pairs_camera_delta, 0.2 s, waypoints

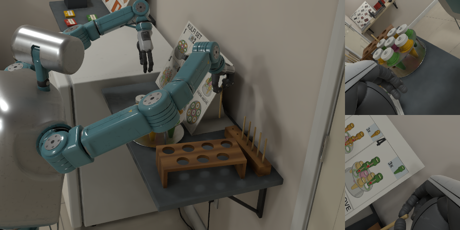R 171 -80 1739, 2 82 57, 71 -41 57, 0, tips 18 36 107, 19 54 108, 7 44 69. L -112 -197 2039, -3 85 53, -31 -51 80, 54, tips 15 -12 124, 22 -81 125, 4 -81 125. Base. Camera 1055, 3 -85 -53

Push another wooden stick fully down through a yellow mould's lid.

R: position x=-53 y=-13 z=-12 rotation rx=+0.0 ry=-0.1 rz=+0.0 thumb thumb_x=+0 thumb_y=+2 thumb_z=-1 index index_x=+0 index_y=-2 index_z=-1 middle middle_x=+0 middle_y=+0 middle_z=+1 | L: position x=+0 y=+0 z=+0 grip=+1 thumb thumb_x=+0 thumb_y=+0 thumb_z=+0 index index_x=+0 index_y=+0 index_z=+0 middle middle_x=+0 middle_y=+0 middle_z=+0 | base forward=+0 left=+0 turn_left=+0.0
